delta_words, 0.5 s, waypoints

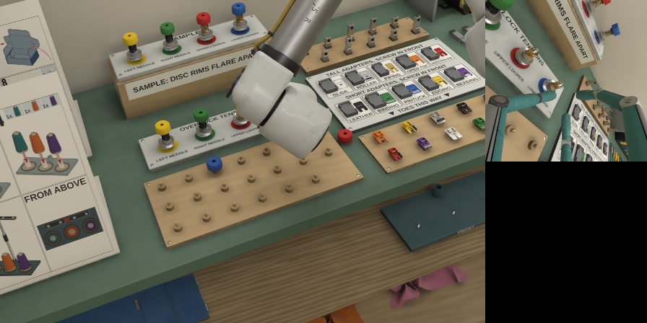R 25 664 840, -1 51 86, 77 -54 33, 37, tips 0 -25 200, 21 13 199, -21 12 200. Base. Camera 732, -6 70 71, 100 9 0

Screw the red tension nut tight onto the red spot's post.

R right 55 down 6 near 27 tipnear 32 ccw 17 tipright 16 open 1i500499500m499500500 B500500500
